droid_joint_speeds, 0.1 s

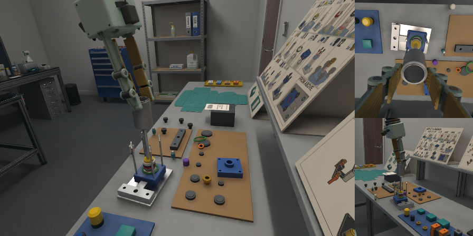R joints -19 17 122 -19 32 60, 645 146 1083, 22 -11 -97, 44 90 0, 51. Torso joints 99. Camera 707 -368 1248, 6 91 -42, 99 -9 -5

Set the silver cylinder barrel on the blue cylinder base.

[0.00, 0.10, 0.06, -0.08, -0.14, 0.09, 0.77, 0.000]
